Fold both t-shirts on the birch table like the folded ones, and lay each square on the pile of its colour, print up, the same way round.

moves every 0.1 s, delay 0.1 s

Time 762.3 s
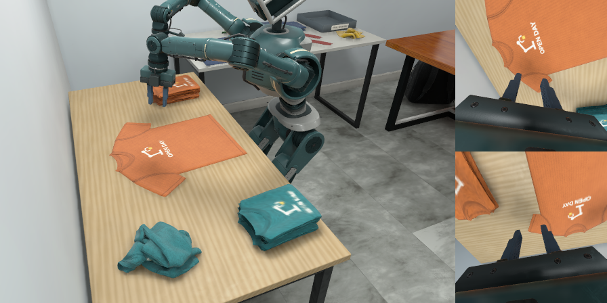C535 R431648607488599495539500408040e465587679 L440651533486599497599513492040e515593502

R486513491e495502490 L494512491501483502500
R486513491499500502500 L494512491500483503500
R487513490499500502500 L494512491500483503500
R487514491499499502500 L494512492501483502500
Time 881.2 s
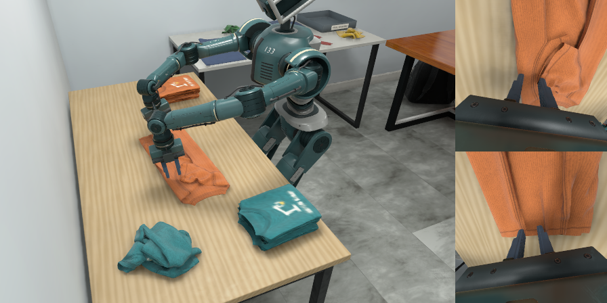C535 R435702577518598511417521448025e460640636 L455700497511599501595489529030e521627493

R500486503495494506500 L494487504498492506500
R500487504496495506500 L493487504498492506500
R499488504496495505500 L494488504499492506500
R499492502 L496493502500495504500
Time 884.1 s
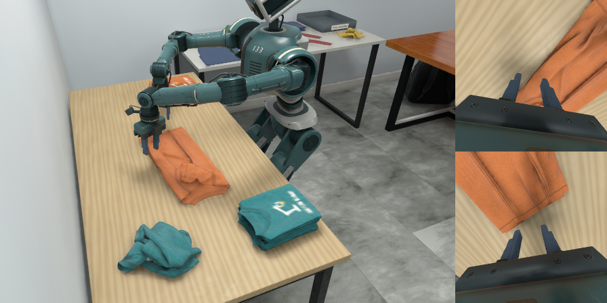C535 R434694587493600495401492490040e446636664 L431691523489599498554508583040e506619501

R510499506498517503500 L490497521500484504500
R510499506497518504500 L490498521500484504500
R510499505497517504500 L490499521500484503500
R509500504498517503500 L490500522500484503500
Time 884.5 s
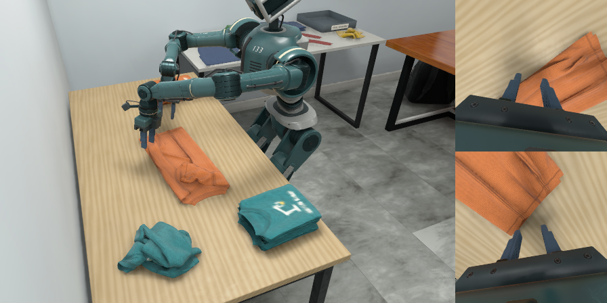C535 R438693589487599493402488514040e446636667 L427690531485599495534510593040e503618505

R508502503497517500500 L491502523500484503500
R507503501494516498500 L492503523499484503500e487497521
R507503500493516498500 L492505524499484503500
R506503499494516497500 L491506525499484503500
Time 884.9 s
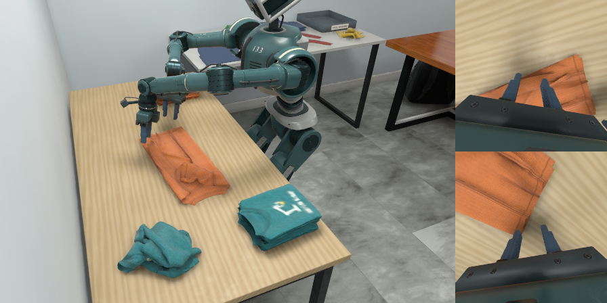C535 R442694590485598490410490542040e447638670 L422691543482598490507512599040e496617515

R506503498494516497500 L492507525499484502500
R506504499493516497500 L492506525499484502500
R505504499493516498500 L492506525498484503500
R505504499494516498500 L492506525498484503500
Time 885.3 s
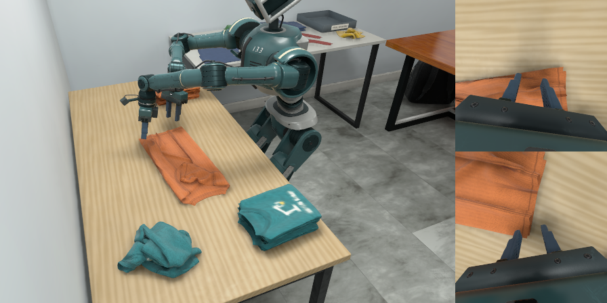C535 R444696589486598484421498561040e448641672 L419694552482597485485513598040e492619524

R506504499494516497500e502504505 L492506525499484502500
R506504499494516497500 L493507525499484502500
R505507499493516498500 L493510523499484503500
R504511499494515498500 L494513520499485503500
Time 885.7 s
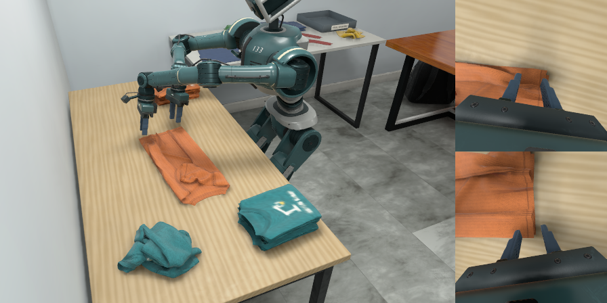C535 R447698589485596477441509580040e449644676 L415697564484596478458514590040e487625541

R503518500496510498500 L496519515499490502500
R503522500498504499500 L497523510499496501500
R501515500 L498516505
hold
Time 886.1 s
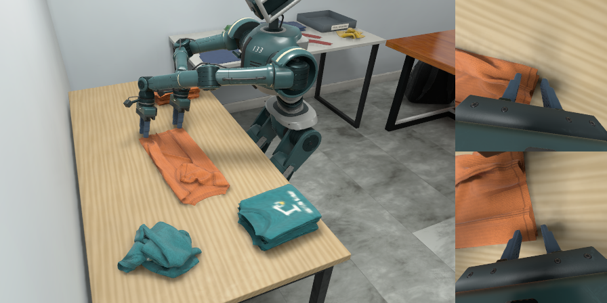C535 R448706589484596475449514585040e451649677 L414706569484596475449514585040e487632550

R500500500
hold
R500501500 L500501500
R500505500500501500500 L500505500
R500510500 L500510499
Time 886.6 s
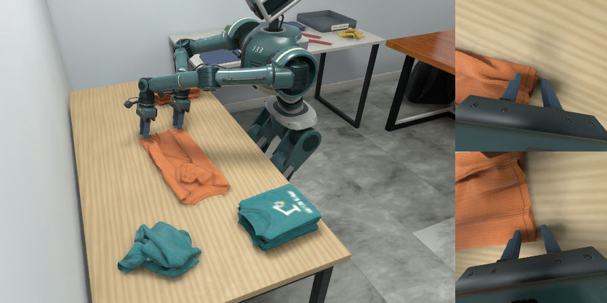C535 R448706589484596475449513585040e451649677 L414706569484596475449514585040e487632550

R500509500 L500509500
R500505500 L500505500
R500504500 L500503500
L500504500
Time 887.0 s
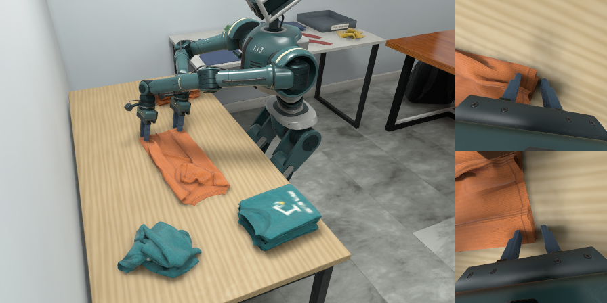C535 R448708589483596476450513585040e451650676 L414708569484596475449513585040e487634551

hold
R501503500
L500503500
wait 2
R501503499500499499460 L501503499500500499460
R502503497 L502503497
